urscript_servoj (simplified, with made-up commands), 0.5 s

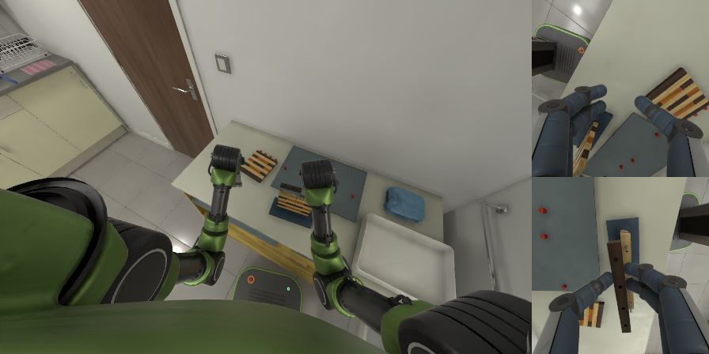R joints -27 8 130 -23 -102 -156, 459 -72 222, 0 0 -100, -99 14 0, 12, tips 0 -16 146, 12 12 147, -12 13 147. L joints -3 2 130 -11 -94 -167, 480 221 190, 0 0 -100, 97 26 0, 35, tips 0 27 145, 12 -25 146, -12 -25 147. Torso joints 713. Base. Camera 102 15 835, 53 11 -84, 21 -98 0
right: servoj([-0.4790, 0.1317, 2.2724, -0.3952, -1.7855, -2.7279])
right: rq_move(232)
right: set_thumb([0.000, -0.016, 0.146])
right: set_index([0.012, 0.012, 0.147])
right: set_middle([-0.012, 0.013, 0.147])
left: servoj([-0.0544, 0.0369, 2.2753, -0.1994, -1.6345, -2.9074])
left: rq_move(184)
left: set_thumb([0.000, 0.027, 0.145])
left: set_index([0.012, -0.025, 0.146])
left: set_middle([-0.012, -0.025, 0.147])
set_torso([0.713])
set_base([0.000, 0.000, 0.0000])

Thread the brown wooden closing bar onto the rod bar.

right: servoj([-0.4905, 0.1052, 2.2945, -0.4071, -1.7888, -2.6931])
right: rq_move(255)
right: set_thumb([0.000, -0.011, 0.144])
right: set_index([0.012, 0.008, 0.145])
right: set_middle([-0.012, 0.009, 0.145])
left: set_index([0.012, -0.026, 0.146])
left: set_middle([-0.012, -0.026, 0.146])
set_base([0.000, 0.000, -0.0005])
